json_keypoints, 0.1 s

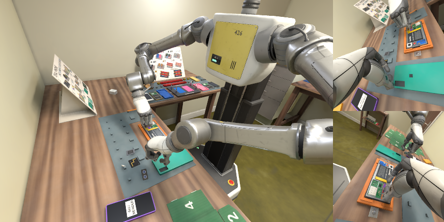R 480 -80 39, -13 4 -99, 16 99 2, 3, tips 17 36 122, 19 64 124, 7 47 73, -11 45 66. L 547 161 54, 0 0 -100, -50 87 0, 1, tips 18 -38 122, 19 -64 124, 7 -47 80, -11 -44 71. Base. Camera 744 495 528, -45 -71 -54, -86 50 7
{"right": {"points": [495.0, -84.8, 157.5, 477.7, -91.2, 38.3, 481.4, -68.4, 38.8], "thumb": [17.3, 36.3, 122.5], "index": [19.3, 63.8, 124.1], "middle": [7.2, 47.5, 73.4], "ring": [-10.6, 44.7, 65.7]}, "left": {"points": [546.5, 161.4, 173.8, 541.4, 170.3, 53.7, 552.0, 151.9, 53.8], "thumb": [17.6, -37.9, 122.1], "index": [18.9, -63.8, 123.5], "middle": [7.1, -47.0, 79.8], "ring": [-10.8, -43.6, 71.1]}, "base": [0.0, 0.0, 0.000]}

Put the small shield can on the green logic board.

{"right": {"points": [477.7, -81.5, 151.5, 460.3, -87.7, 32.5, 462.7, -67.7, 32.8], "thumb": [18.2, 41.1, 120.8], "index": [19.4, 60.2, 122.5], "middle": [7.2, 47.5, 74.2], "ring": [-10.6, 44.2, 65.9]}, "left": {"thumb": [17.4, -37.7, 122.8], "index": [18.1, -63.3, 123.7], "middle": [7.1, -47.2, 80.0], "ring": [-10.9, -43.5, 71.2]}, "base": [-0.2, 0.0, 0.000]}
